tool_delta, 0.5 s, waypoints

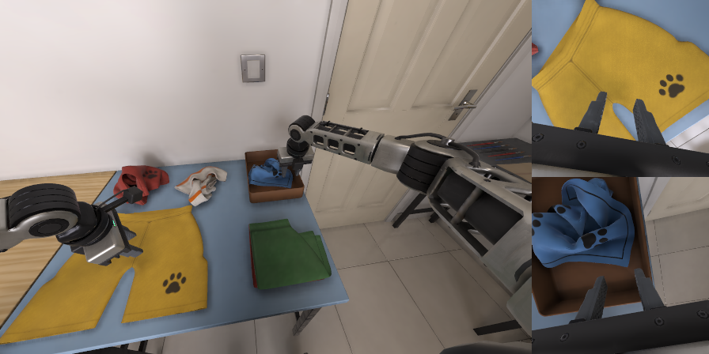R 92 434 507, -5 97 24, 98 0 18, 41. L -323 407 211, -4 97 26, 63 22 -75, 40. Base. Head -10 42. Camera 1330, 0 67 74, 100 0 0

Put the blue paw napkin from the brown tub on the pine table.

R503500580500500500500 L500500500 B500500500
